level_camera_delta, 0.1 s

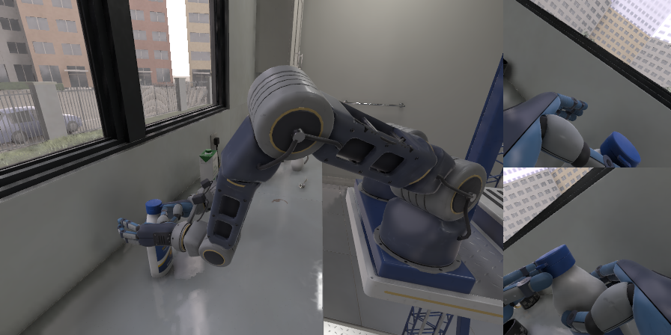R -241 393 555, -25 20 -95, -97 -1 25, 39, tips 15 14 104, 18 65 105, 4 66 105, -10 66 102. L -254 339 516, -59 5 81, 81 0 59, 81, tips 13 10 103, 18 -89 104, 3 -89 105, -11 -90 102. Camera 535, 1 37 93, 100 -2 0

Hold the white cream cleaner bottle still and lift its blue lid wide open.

R501506500501500498485t502537486i499477493m500487496r500495499 L492498501500500500500t500500500
